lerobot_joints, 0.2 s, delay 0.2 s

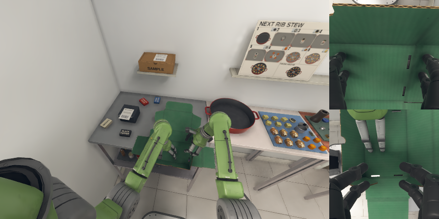R joints -7 -22 78 54 71 -134 64, 472 -60 109, 1 36 -93, 100 -2 0, 53, tips 19 -35 147, 18 35 147, -18 35 147, -18 -35 147. L joints -17 -12 45 75 51 -136 -22, 452 84 15, 1 0 -100, 1 100 0, 126, tips 19 74 147, 18 -74 147, -18 -74 147, -18 74 147. Torso joints 788. Base. Camera 108 13 756, 68 12 -72, 18 -98 0
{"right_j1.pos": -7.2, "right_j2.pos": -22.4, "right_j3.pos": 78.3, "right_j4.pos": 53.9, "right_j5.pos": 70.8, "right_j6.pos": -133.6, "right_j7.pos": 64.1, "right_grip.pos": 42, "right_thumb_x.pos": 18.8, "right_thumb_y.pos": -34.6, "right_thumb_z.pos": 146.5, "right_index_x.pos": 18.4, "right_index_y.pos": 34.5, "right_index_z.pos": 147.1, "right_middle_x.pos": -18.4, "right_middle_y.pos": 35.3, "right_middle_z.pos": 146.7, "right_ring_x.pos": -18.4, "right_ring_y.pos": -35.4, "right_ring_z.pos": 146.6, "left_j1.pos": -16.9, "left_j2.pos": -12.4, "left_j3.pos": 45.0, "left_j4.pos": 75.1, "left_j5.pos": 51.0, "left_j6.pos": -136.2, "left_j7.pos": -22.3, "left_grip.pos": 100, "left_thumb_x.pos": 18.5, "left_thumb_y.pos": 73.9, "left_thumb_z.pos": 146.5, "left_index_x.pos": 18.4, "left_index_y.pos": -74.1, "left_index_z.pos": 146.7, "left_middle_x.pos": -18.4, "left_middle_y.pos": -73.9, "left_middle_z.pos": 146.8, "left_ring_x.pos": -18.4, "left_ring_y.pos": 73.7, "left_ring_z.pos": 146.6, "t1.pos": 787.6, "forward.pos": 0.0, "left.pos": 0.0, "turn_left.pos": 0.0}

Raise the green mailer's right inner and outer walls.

{"right_j1.pos": -2.8, "right_j2.pos": -26.6, "right_j3.pos": 78.5, "right_j4.pos": 59.3, "right_j5.pos": 75.1, "right_j6.pos": -137.6, "right_j7.pos": 49.2, "right_grip.pos": 43, "right_thumb_x.pos": 18.7, "right_thumb_y.pos": -34.9, "right_thumb_z.pos": 146.6, "right_index_x.pos": 18.4, "right_index_y.pos": 35.3, "right_index_z.pos": 147.0, "right_middle_x.pos": -18.4, "right_middle_y.pos": 34.9, "right_middle_z.pos": 146.2, "right_ring_x.pos": -18.4, "right_ring_y.pos": -35.3, "right_ring_z.pos": 146.2, "left_j1.pos": -16.6, "left_j2.pos": -12.0, "left_j3.pos": 43.3, "left_j4.pos": 74.7, "left_j5.pos": 50.2, "left_j6.pos": -134.5, "left_j7.pos": -23.7, "left_grip.pos": 93, "left_thumb_x.pos": 18.4, "left_thumb_y.pos": 69.2, "left_thumb_z.pos": 149.1, "left_index_x.pos": 18.4, "left_index_y.pos": -68.4, "left_index_z.pos": 148.2, "left_middle_x.pos": -18.4, "left_middle_y.pos": -64.5, "left_middle_z.pos": 149.7, "left_ring_x.pos": -18.4, "left_ring_y.pos": 65.9, "left_ring_z.pos": 149.6, "t1.pos": 786.7, "forward.pos": 0.0, "left.pos": -0.1, "turn_left.pos": 0.0}
